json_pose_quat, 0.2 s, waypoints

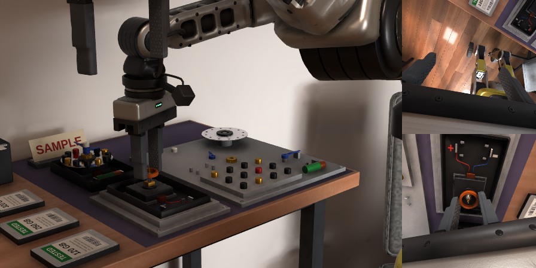R 458 46 912, 0 -1 -100, -10 100 -1, 32. L 298 271 1142, 0 0 -100, 0 -100 0, 110. Base. Camera -190 824 1266, 55 -79 -28, -82 -57 -1
{"right": {"position": [0.458, 0.046, 0.912], "rotation": [0.001, 0.048, -0.999, 0.003], "gripper": 0.032}, "left": {"position": [0.298, 0.271, 1.142], "rotation": [0.001, 1.000, -0.001, 0.000], "gripper": 0.110}, "base": [0.000, 0.000, 0.000]}

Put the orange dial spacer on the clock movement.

{"right": {"position": [0.458, 0.045, 0.906], "gripper": 0.029}}
